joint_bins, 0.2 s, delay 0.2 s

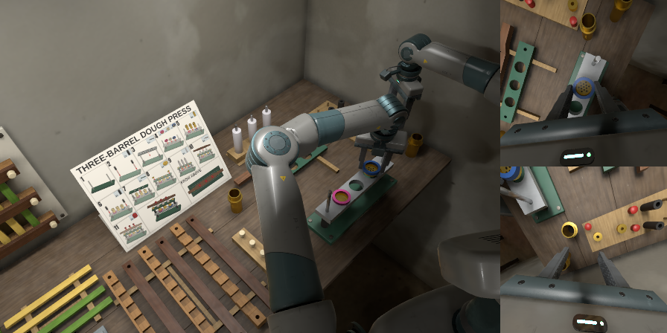R joints 108 33 -112 58 -71 88 -64, 761 -346 137, 0 1 -100, 100 -7 0, 73. L joints 107 -3 -99 82 -80 75 51, 597 -175 128, 16 -11 -98, -56 -83 0, 53. Torso joints 583. Base. Camera -39 345 997, 65 -14 -75, -28 -96 -6

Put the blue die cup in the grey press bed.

128 128 128 128 128 128 128 145 128 128 128 128 128 128 128 85 128 128 128 128
